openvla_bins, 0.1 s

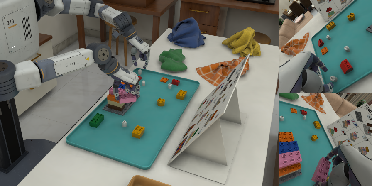R -46 11 1273, -2 85 53, 96 -13 24, 38, tips 15 10 124, 15 83 126, 6 44 64, -10 41 57, -22 41 52. L 4 -135 1620, -2 85 53, -90 -25 36, 18, tips 15 -24 124, 15 -70 125, 6 -44 74, -10 -40 66, -21 -39 59. Camera 800, 2 -85 -53

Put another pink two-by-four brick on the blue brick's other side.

127 116 141 127 145 139 61 128 128 128 128 128 128 128 128 128 128 128 128 128 128 128 128 128 128 128 128 128 47 128 128 128 128 128 128 128 128 128 128 128 128 128 128 128
